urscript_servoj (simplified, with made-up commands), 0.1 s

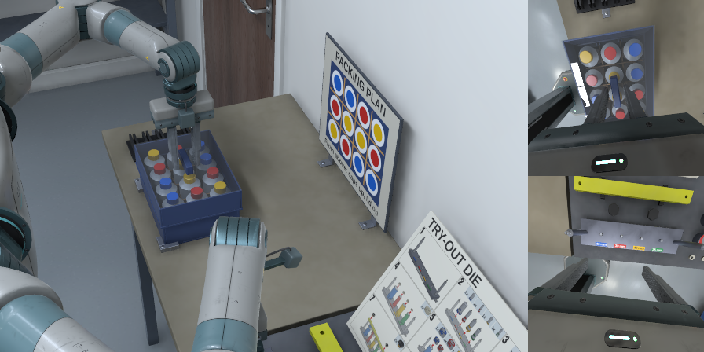R joints 113 66 -107 136 99 -86 69, 417 -315 216, 0 0 -100, 0 -100 0, 128. L joints 77 61 -79 128 -95 94 -21, 470 302 137, 0 0 -100, 100 5 0, 36. Torso joints 767. Base. Camera 210 -1056 1228, 24 73 -64, 95 -30 1
right: servoj([1.9767, 1.1458, -1.8744, 2.3792, 1.7337, -1.4994, 1.2029])
right: rq_move(0)
left: servoj([1.3500, 1.0595, -1.3718, 2.2380, -1.6560, 1.6400, -0.3605])
left: rq_move(184)
set_torso([0.767])
set_base([0.000, 0.000, 0.0000])

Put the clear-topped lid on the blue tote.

left: servoj([1.3487, 1.0593, -1.3726, 2.2384, -1.6578, 1.6391, -0.3597])
left: rq_move(176)
